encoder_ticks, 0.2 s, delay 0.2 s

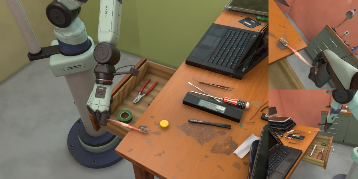R joints 26 49 -52 116 -26 3 80, 115 -501 772, -11 -10 -99, -39 -91 13, 0, tips 19 36 107, 19 55 108, 6 45 63, -10 43 56, -22 41 51. Camera 173 -1063 1447, 7 71 -70, 98 -20 -10
2344,2602,1455,3372,1751,2079,2961,0,19,36,107,19,55,108,6,45,63,-10,43,56,-22,41,51

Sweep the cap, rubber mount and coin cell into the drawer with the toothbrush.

2369,2586,1438,3425,1650,1866,2867,0,21,55,94,22,38,95,6,45,63,-10,42,57,-22,41,51
